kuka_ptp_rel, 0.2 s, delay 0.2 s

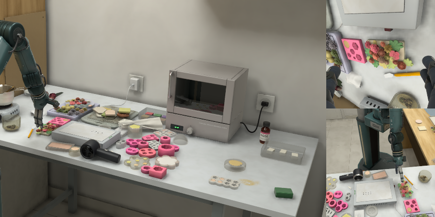R joints 32 12 33 122 -38 -8 -140, 480 -344 98, 43 -31 -85, -58 63 -52, 105, tips 0 -60 122, 10 59 123, -10 59 123. Torso joints 633. Camera -1443 -41 818, 87 -38 -33, -38 -92 7

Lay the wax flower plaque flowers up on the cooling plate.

PTP_REL {A1 17.02, A2 -24.16, A3 3.72, A4 -8.02, A5 13.59, A6 7.46, A7 -7.26}
GRIP(105.0)
